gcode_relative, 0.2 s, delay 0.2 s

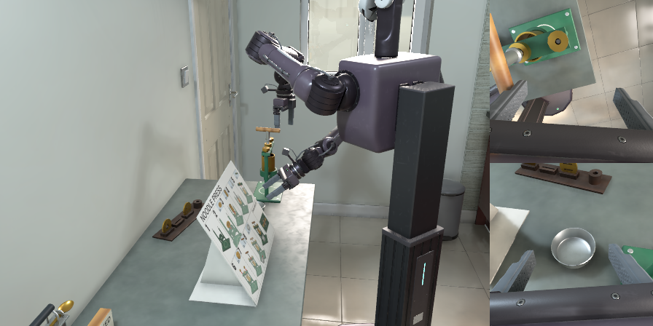R 381 224 88, 36 74 -57, 90 -44 0, 93. L 532 38 280, 0 1 -100, 45 -89 0, 110. Base. Camera -939 1109 809, 80 -48 -36, -52 -85 -3

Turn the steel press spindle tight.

T1 G91 G1 X0.2 Y1.0 Z-0.3
T2 G91 G1 X25.2 Y35.1 Z-1.2 A-0.3 B0.2 C6.2 S110.0
